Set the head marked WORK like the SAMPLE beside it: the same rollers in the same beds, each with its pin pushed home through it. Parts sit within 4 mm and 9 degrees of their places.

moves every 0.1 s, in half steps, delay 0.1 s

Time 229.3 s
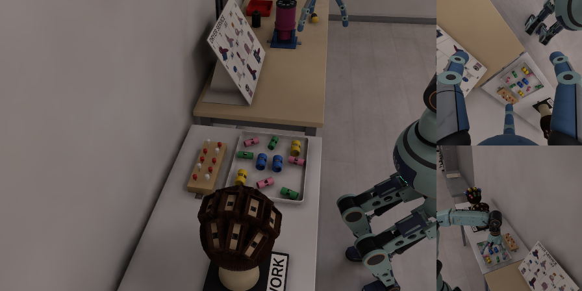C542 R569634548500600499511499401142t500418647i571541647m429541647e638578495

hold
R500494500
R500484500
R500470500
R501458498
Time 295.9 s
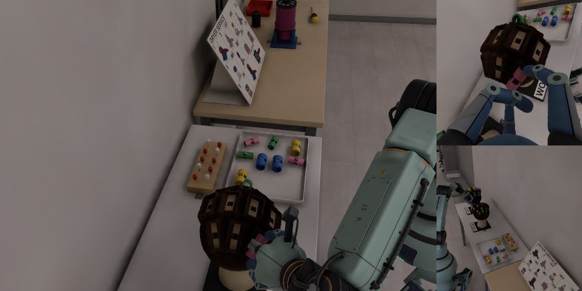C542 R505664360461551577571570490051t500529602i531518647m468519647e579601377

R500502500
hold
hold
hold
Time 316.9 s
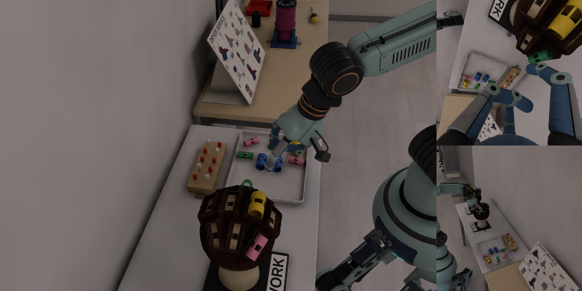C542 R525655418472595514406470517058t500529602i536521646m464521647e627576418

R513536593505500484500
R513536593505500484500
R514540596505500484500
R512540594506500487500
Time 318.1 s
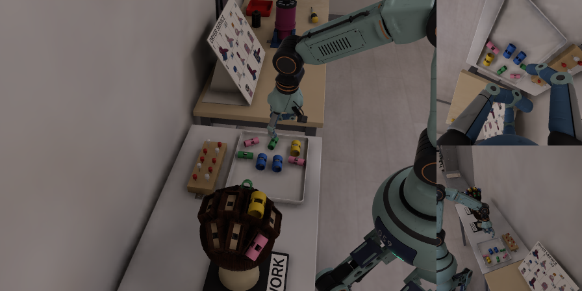C542 R534682480502598520401499515058t500529602i536521646m464521647e597580423

R510548591502500497500
R510550591
R509552588
R509552581
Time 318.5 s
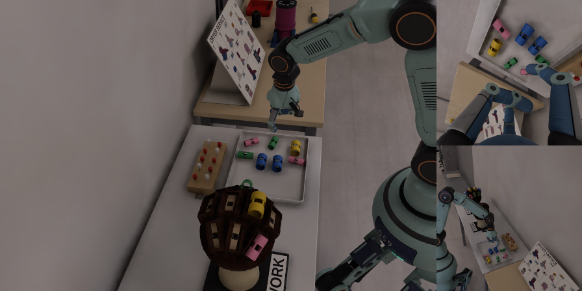C542 R537692497503598519401500515058t500529602i536521646m464521647e586584435

R507548565
R505544553
R503540537
R501536522
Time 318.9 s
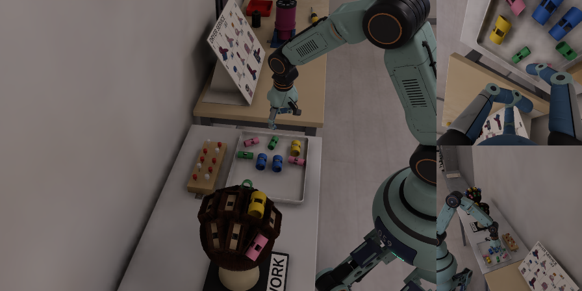C542 R538702511503598520401500515058t500529602i536521646m464521647e580589445

R501528510
R500518504
R500510500
hold
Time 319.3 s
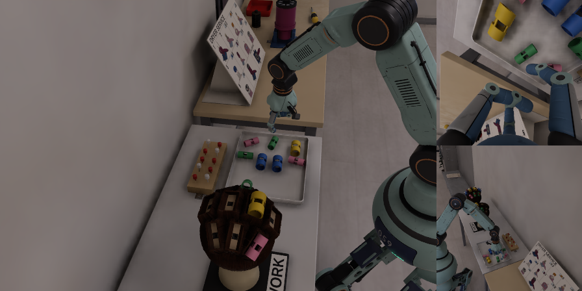C542 R538708513503598520401500515058t500529602i536521646m464521647e578591447

R500500500
hold
hold
hold
R499510502
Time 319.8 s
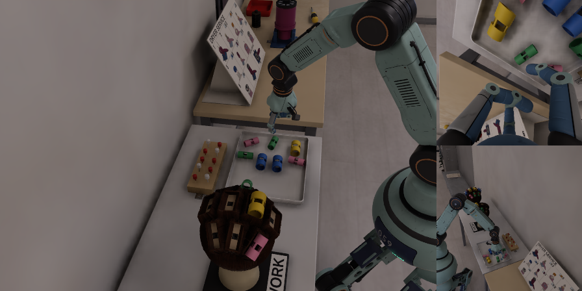C542 R538708513503598520401500515058t500529602i536521646m464521647e578591447

R501522503
R500530504
R500532504
R500528504
